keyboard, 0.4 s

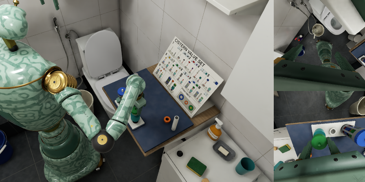R 0 962 624, 0 100 0, -62 0 78, 49. L -528 723 1227, 0 100 0, 87 0 -50, 110. Base. Camera 1115, 1 79 61, 100 -1 0

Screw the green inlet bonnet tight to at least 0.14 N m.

R> q6 z15
